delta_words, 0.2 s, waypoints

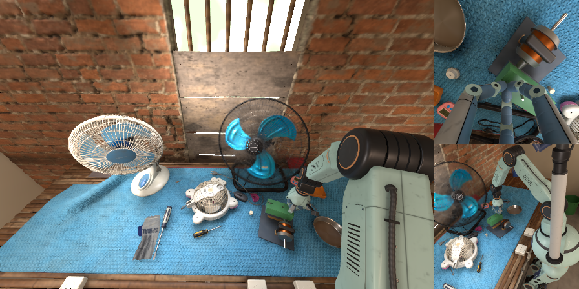R 386 713 394, 0 100 0, -97 0 22, 0, tips 0 -9 144, 6 5 144, -6 3 144. Base. Camera 1569, 0 60 80, 100 0 0

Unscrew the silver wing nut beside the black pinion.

R right 1 ccw 25t500508496i489492492m511493493
